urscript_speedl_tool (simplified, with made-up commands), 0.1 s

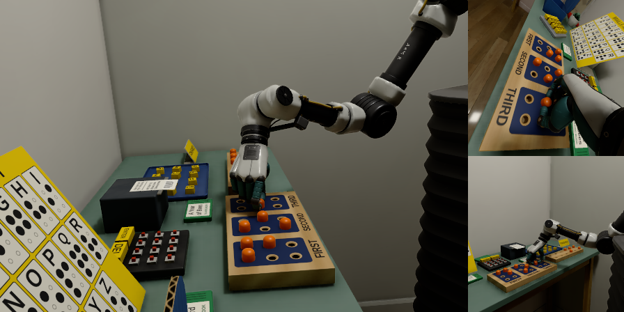R 35 336 764, 0 100 0, -24 0 -97, 11, tips 17 28 107, 18 64 108, 6 44 65, -10 41 58, -22 41 52. Base. Camera 365, -2 27 96, 100 6 0

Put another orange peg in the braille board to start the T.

speedl(in_tool([0.011, 0.008, -0.046, 0.00, 0.00, 0.00]), a=5)
rq_move(209)
set_thumb([-0.004, 0.014, 0.001])
set_index([0.000, 0.000, 0.000])
set_middle([0.000, -0.010, 0.030])
set_ring([0.000, 0.000, 0.000])
set_little([0.000, 0.000, 0.010])
set_base([0.000, 0.000, 0.00])
